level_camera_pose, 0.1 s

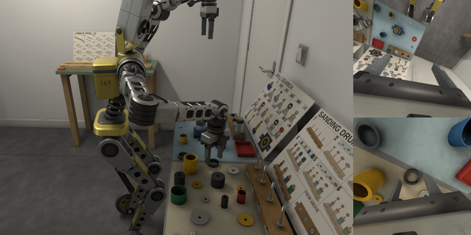R 150 582 851, 0 100 0, 79 0 61, 58. L 139 161 1230, 0 100 0, -15 0 99, 110. Base. Camera 613, 0 43 90, 100 0 0
R537645463500600500579500561058 L535540557500600500485500599110 B500500500

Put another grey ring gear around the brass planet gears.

R537649463500600500579500561058
